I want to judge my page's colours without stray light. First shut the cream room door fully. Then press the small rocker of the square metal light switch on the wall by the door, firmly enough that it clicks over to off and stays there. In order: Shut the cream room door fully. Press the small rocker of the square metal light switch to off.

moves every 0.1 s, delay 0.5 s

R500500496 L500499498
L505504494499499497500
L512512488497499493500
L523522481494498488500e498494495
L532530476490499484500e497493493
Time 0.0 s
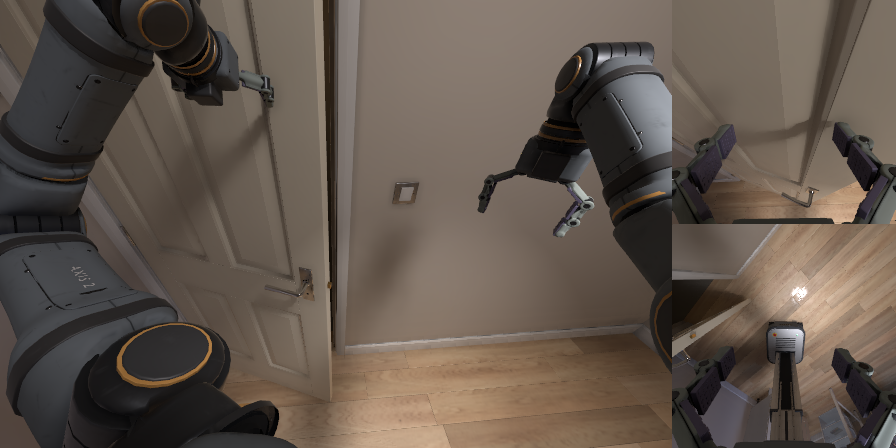C535 R583559337500600500577500436106e563530263 L453512366492546589600504507106e400542305

L537535474487500481500e498492493
L539536474486501480460e502501504
L538537476485500480460e506506511
L538537478484499480460e512515522
L536537481484497480462e517521529
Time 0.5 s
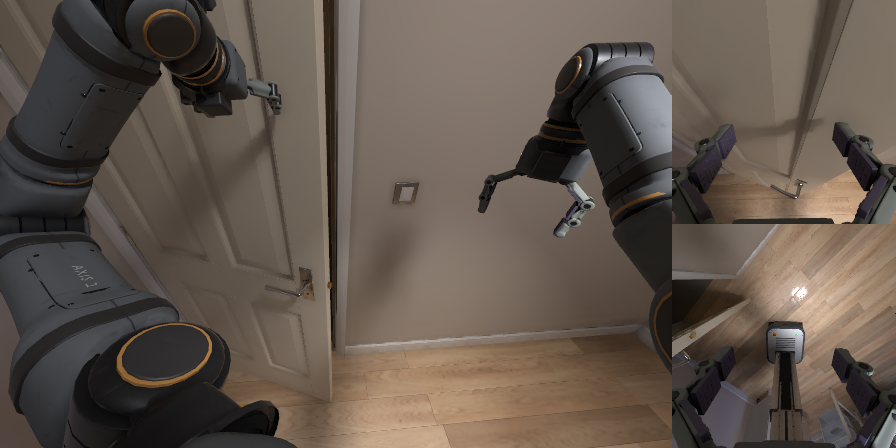C535 R583559337500600500577500436106e563530263 L459519361496551586599493509106e400541304

L535537484484495481500e524529536
L534538489485493482500
L533538493486490483500e515518519
L530539498487487483500e508511510
R499499495 L528540502489485484500e504507505
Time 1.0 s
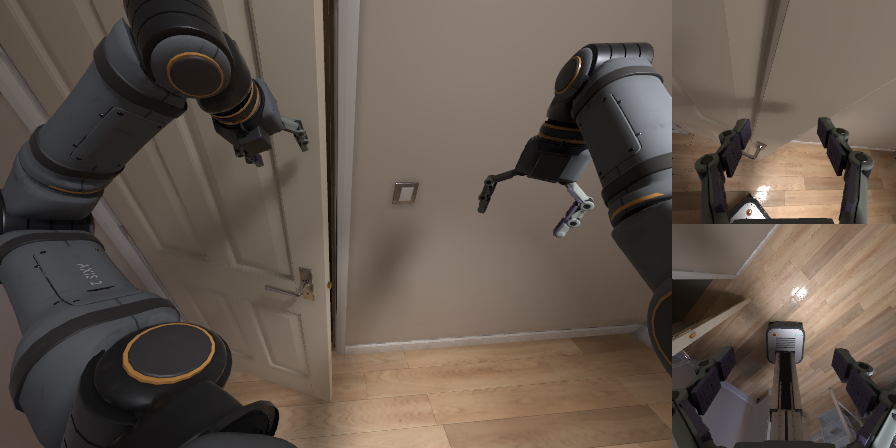C535 R583559338500600500577500436106e563530263 L474533353511565575594469513071e401543307

L525540506491485485500e511520512
L523540509492485486500e525542522
L522541512493484487500e533558524
L522546514494483487500e532561517
L521552514495481487500e527562507
